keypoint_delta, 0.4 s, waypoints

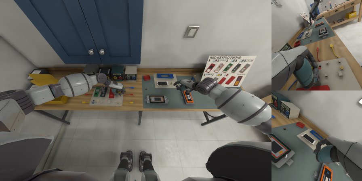R 389 662 438, 0 100 -1, -15 1 99, 0, tips 44 96 117, 40 136 149, 7 50 80. L -154 754 464, 4 99 -14, -95 0 -30, 0, tips 24 -47 133, 27 -69 136, 9 -54 89. Base. Head 2 56. Camera 759, 0 83 56, 100 0 0

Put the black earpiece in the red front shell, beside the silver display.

R500500500501500496499500505t500500500i500500500m500500500 L482475483503500501502500505t500499499i500502499m500500499 B500500500 E499500
